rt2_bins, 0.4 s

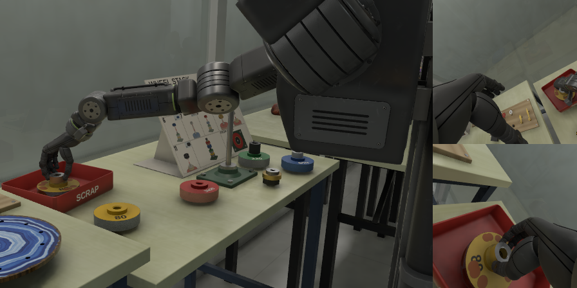R 714 -207 801, 0 0 -100, 98 18 0, 28, tips 13 20 104, 19 61 105, 2 60 105, -10 55 102, -23 57 92. L 566 -52 1225, 0 0 -100, -100 0 0, 81, tips 13 10 103, 18 -89 104, 3 -90 105, -11 -90 102, -24 -88 86. Base. Camera 18 728 1207, 29 -92 -27, -95 -31 5

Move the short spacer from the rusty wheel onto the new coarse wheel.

0 113 134 142 128 128 130 212 127 120 132 128 131 130 129 129 129 128 126 128 128 126 128 128 128 128 128 128 128 0 128 128 128 128 128 128 128 128 128 128 128 128 128 128 128 128 128 128
